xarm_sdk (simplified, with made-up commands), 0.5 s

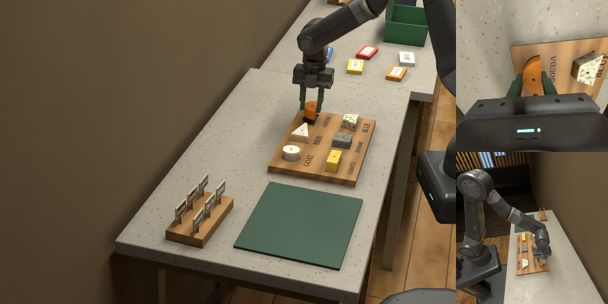R 465 -257 61, 0 0 -100, -95 32 0, 37. Base. Camera 757 1748 991, -2 -88 -48, -100 1 3
arm.set_servo_cartesian([465.2, -257.3, 61.5, 179.9, 0.1, -108.5])
arm.set_gripper_position(290)
base.move(0.0, 0.0, 0.0)

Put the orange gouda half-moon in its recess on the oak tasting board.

arm.set_servo_cartesian([464.6, -255.5, 59.6, 179.9, 0.1, -108.5])
arm.set_gripper_position(276)
